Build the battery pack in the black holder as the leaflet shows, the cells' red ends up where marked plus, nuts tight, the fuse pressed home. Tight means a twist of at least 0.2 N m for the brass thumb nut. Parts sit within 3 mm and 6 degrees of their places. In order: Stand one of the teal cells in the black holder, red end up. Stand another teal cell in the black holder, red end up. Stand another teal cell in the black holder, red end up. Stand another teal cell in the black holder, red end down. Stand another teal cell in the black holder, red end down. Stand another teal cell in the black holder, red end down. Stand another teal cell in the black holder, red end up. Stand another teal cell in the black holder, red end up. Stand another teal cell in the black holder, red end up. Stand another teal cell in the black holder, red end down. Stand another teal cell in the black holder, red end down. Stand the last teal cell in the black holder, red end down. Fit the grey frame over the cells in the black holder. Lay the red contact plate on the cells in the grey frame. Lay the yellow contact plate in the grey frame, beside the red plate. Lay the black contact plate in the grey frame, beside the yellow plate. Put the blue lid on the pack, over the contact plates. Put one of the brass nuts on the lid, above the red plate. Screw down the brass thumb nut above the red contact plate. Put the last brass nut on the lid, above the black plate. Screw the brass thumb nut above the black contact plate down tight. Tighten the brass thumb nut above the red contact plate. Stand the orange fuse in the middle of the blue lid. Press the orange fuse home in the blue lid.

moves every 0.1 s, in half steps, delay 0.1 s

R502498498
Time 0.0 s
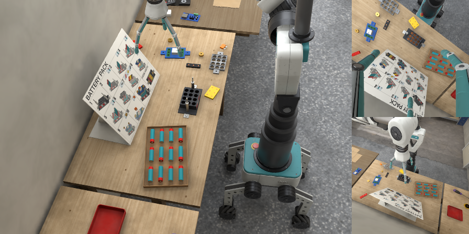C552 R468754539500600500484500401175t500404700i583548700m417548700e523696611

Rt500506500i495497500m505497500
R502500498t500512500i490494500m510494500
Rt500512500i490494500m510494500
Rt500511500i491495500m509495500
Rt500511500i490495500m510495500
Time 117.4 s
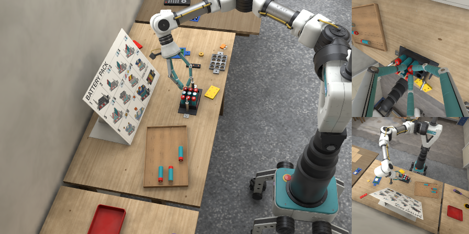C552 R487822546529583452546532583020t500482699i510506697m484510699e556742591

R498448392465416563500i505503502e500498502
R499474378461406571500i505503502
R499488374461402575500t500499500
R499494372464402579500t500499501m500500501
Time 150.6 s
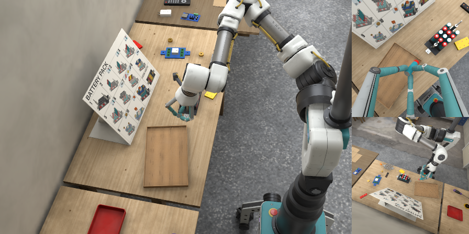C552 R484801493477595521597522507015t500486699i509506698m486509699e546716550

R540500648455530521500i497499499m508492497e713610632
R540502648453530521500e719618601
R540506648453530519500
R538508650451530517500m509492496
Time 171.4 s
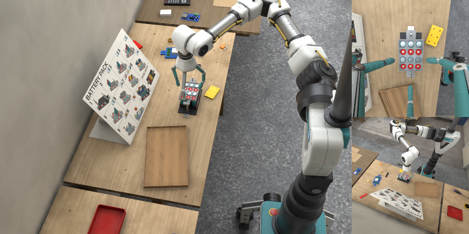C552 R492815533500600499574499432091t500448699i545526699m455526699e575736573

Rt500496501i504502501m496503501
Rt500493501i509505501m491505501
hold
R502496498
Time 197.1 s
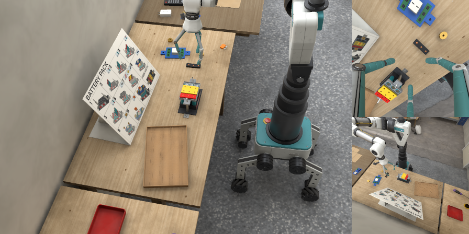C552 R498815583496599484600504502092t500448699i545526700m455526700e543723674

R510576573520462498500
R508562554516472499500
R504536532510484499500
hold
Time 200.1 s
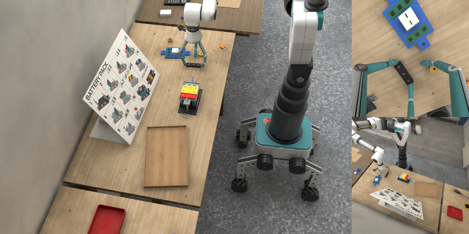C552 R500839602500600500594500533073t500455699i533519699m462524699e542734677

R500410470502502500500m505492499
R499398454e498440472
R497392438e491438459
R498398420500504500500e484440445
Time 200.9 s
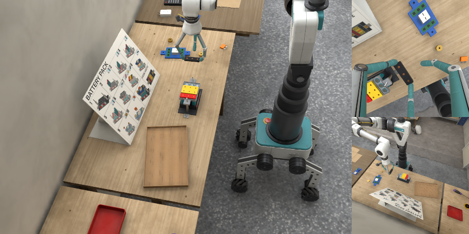C552 R499812582500600500595500531073t500455699i533519699m461524699e538718664

R494506366500506500500
R497522382
R499534404498504502500e468520420
R499544438
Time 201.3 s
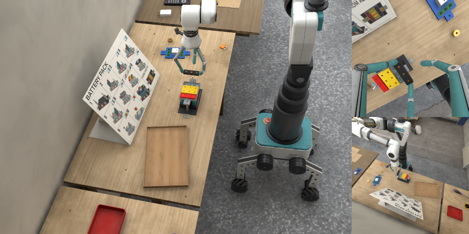C552 R498814561500600501596500528073t500455699i533519699m461524699e530718645

R499544466
R501532486
hold
R504506498
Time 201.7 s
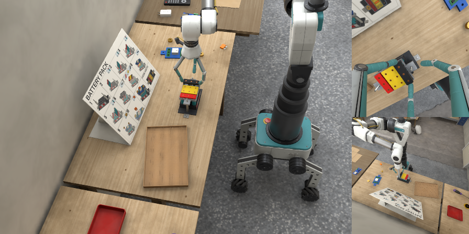C552 R497820555499600500596501527073t500455699i533519699m461524699e527721639

hold
hold
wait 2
R500498498502500500500
R500502496
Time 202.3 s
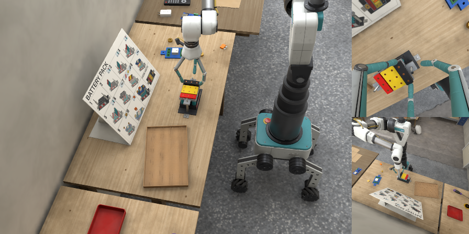C552 R497821555499600500596501527073t500455699i533519699m461524699e527722639

R500506496504500500500
R502508496
R502508496
R502510498
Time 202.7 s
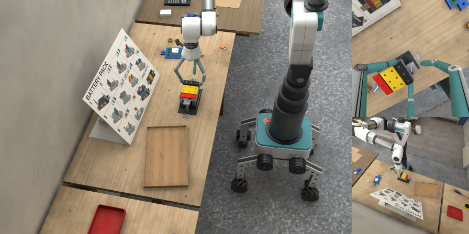C552 R497822555500600501596500527073t500455699i533519699m461524699e526722637

R502510498
R502496498
hold
hold
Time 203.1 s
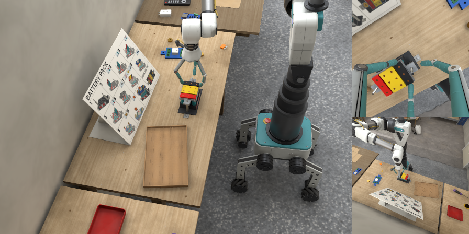C552 R497823555499600501596500527073t500455699i533519699m461524699e526723637

hold
hold
hold
hold
R502500498498498500500
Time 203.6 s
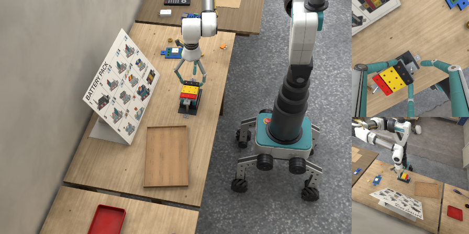C552 R497822555500600501596500527073t500455699i533519699m461524699e526723637

R502502500496498502500
R502506500
R502510500
hold
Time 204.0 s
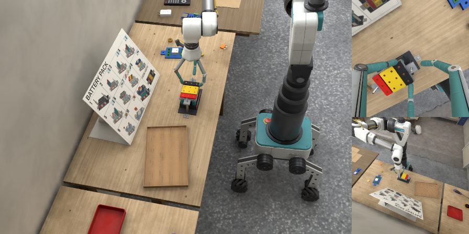C552 R497823555499600500596501528073t500455699i533519699m461524699e526723638

R502498498
hold
hold
hold
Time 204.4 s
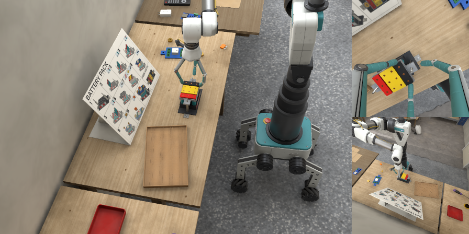C552 R497823555499600499596501528073t500455699i533519699m461524699e526723639

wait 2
Rm505492500
Rt500503500m502496500
Rt500499500m501500500
Ri501501500m499501500
Rt500498500i502501500
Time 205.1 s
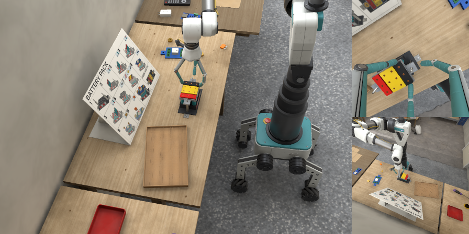C552 R497823555499600500596501528074t500454699i533519699m461524699e526723639

Rt500498500i503502500m498501500
Rt500497500i504502500m497501500
Rt500493500i512507501m492504500
Rt500495500m493502500
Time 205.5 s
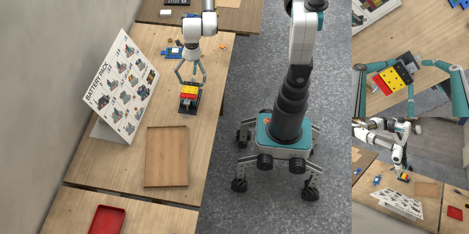C552 R497823555499600500596501528080t500451699i536520699m459526699e526723639

Rm497501500
Rm500499500
Rm501499500
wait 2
R502474500
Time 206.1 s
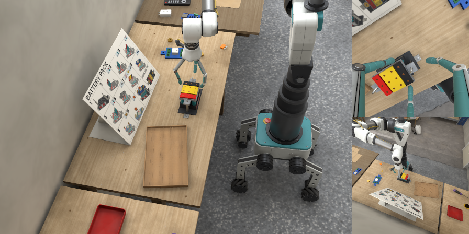C552 R497823555499600500596501528095t500446699i546526700m453527699e526723639

R499452508500504500500t500503500i498499500m503498500
R489444539500516500500t500509500i493496500m507496500
R478454574500530500500t500512500i490494500m511494500e525478560
R468472605500542498500t500512500i490494500m510494500e532482580
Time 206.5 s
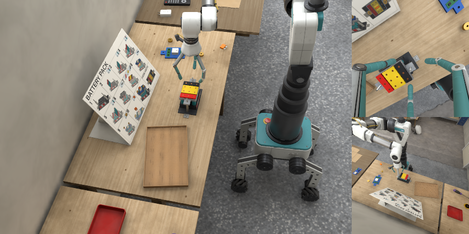C552 R496817558498600500597502523083t500453699i541524700m458524699e528721641

R463486621500548498500t500512500i490494500m510494500e535490586
R462492627500550498500t500511500i489494500m510494500e537498587
R462498629500552498500t500505499i493496499m507496499e536504583
R460502629502552500500t500518495i477487493m523487493e538508581
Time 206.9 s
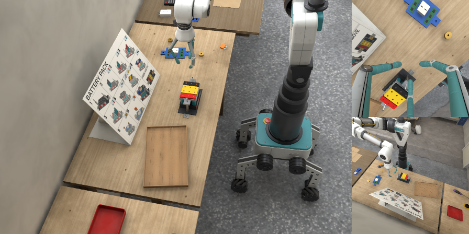C552 R490814578499600499600501497052t500468699i528516700m471517699e533719654

R460508629502552500500t500501500i499499500m502499500e538508573
R462520627502552500500t500509499i489494498m510494498e533516566
R461534623502550500500t500492503i510506504m490506504e531524562
R465548617502548500500i507504502m493504502e522534552
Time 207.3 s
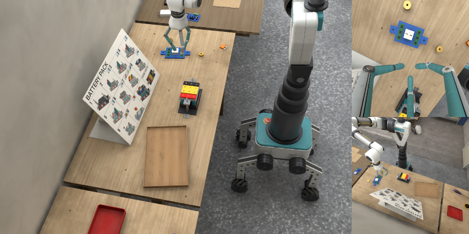C552 R484816597500600499596500471033t500476698i519511698m481511697e539720667

R466560607502544500500e517538545
R474558586502536500500e511538533
R481550566500526500500e508528525
R491532539500516500500e505518516
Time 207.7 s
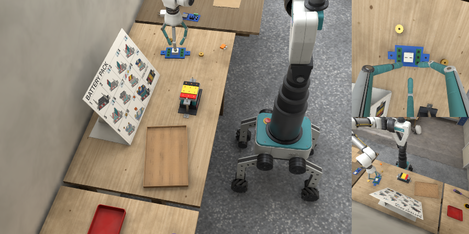C552 R478826616500600500585500447046t500470700i525515700m475515699e543725675

Re503508510
hold
hold
hold
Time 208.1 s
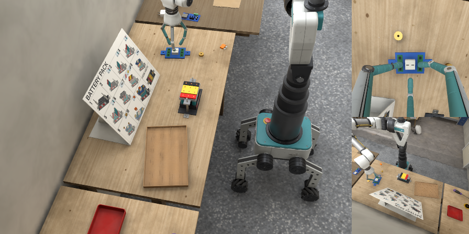C552 R477829620500600499582499442047t500470700i525515700m474515699e544727677

hold
R500512496
R500528496
R500538496502500500500
R500538498
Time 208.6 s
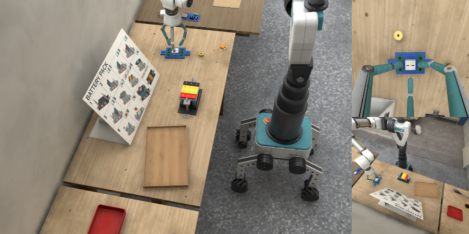C552 R477831620500600500582499442047t500470700i525515700m474515699e543728676

R502536498
R502532498
hold
R502510498
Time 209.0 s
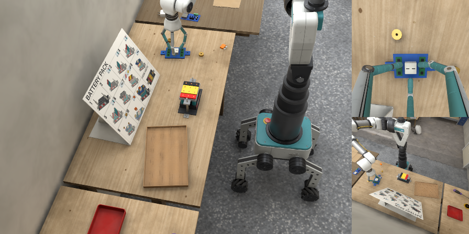C552 R476837620500600500582500442047t500470700i525515700m474515699e542731676

hold
Rt500503500i497499500m502499500
Rt500506500i495497500m504498500
Rm504498500
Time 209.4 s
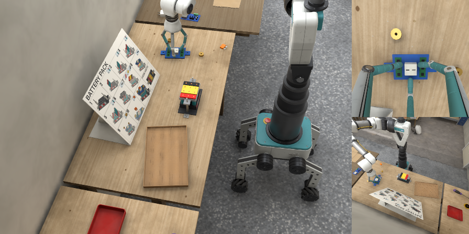C552 R477839620500600500582500442045t500471700i525514700m475515699e541732676

Rt500506500i496497500m504498500
Rt500501500i499500500m504498500
hold
Rm504498500
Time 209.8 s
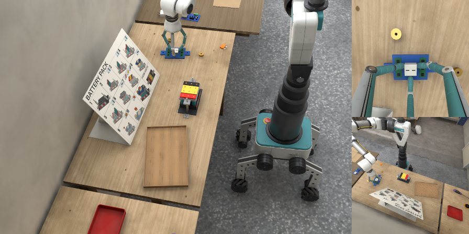C552 R476839620500600500582500442035t500476700i521513700m480512699e541732676

Rm504498500
Rm503498500
Rm504497500
Rt500504499i496497499m502498499
Rt500508498i490494497m507496498
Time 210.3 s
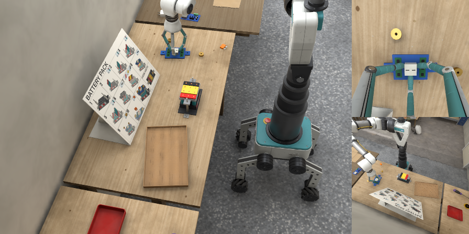C552 R477839620500600500582500442033t500476700i522513700m484509700e541732676

Rt500508498i490493497
Rm507496498
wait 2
R502476496500498500500
R503452492500496500500
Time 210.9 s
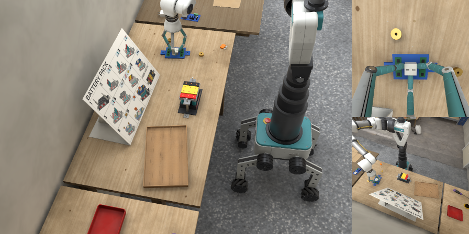C552 R477839620500600500582500442029t500477699i520513700m486508699e541732676

R506428475500488500500e506466496
R513416455500478500500e501458484
R517410433500466500500e498454476
R520408414500456500500t500508498i490492497m509496497e489458465
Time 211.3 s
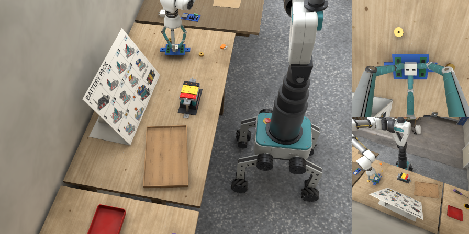C552 R477831618500600500584500445029t500477699i520513700m486508699e542728675

R524414398500448500500t500509497i489491496m510495496e482460453
R528424388502442500500t500510497i488491496
R531444377502438500500
R532460371500434500500
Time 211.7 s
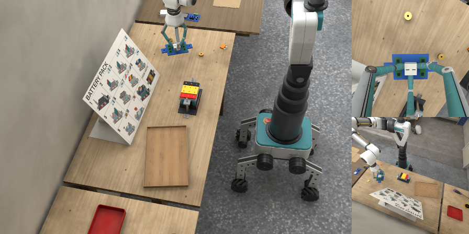C552 R480816602500600500596500472029t500478699i520512700m487509699e540720668

R532478367500432500500e462494425
R532488365500430500500
R534494363500430500500
R534496363500430500500e463510413
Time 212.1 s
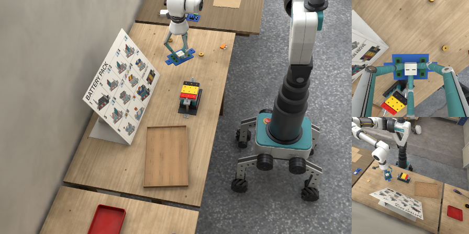C552 R485811581500600501600500509029t500478699i520512700m487509699e534718656

R534498363500430500500e467510408
R534498365500430500500e469514404
R534498367500430502500e473516404
R531500375500434502500e477520409
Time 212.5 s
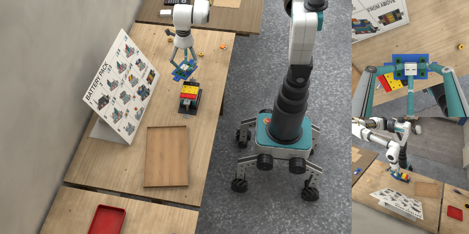C552 R490811559500600501588500547029t500478699i520512700m487509699e528720640

R525510402498450500500e480522425
R517518435498466500500
R510518467
R505510486
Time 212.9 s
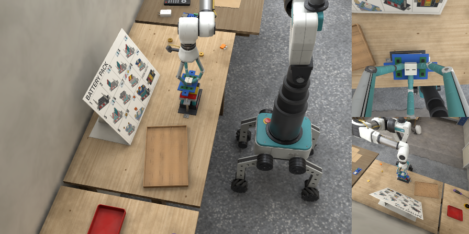C552 R494812543499600501571500571029t500478699i520512700m487509699e525723627

hold
hold
hold
hold
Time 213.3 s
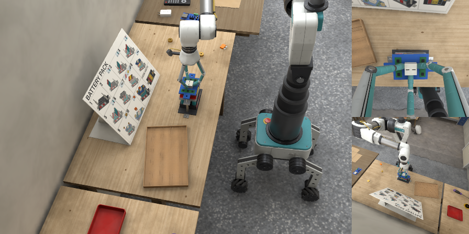C552 R495814541499600500567501574029t500478699i520512700m487509699e524724626

R504500498502502500500
R504504496504502502500t500509498i488490496
R504508494504504502500
R504510494504502502500
R502510496
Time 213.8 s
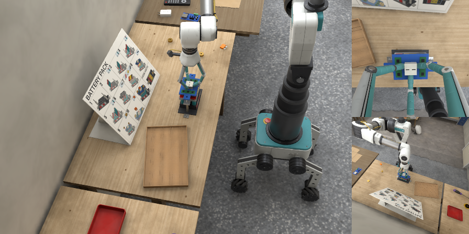C552 R495815540498600502568500573029t500478699i521512700m487508699e524724625

R502512498
R502512498
R502512498
R502512498
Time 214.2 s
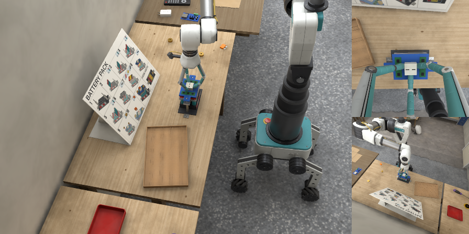C552 R495817540498600503568499573029t500477699i520512700m487508698e524725624

R502512498
R502510498
R502506498
hold
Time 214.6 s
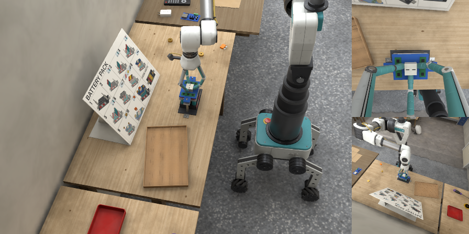C552 R495819540498600503568499573029t500478699i520512700m487508698e524726624

hold
Rt500505499i494495498m504498499
Rt500499500i500500501m500500501
Ri501500500m499500500
Rt500498500i501500500m499501500
Rt500498500i502501499m498501499
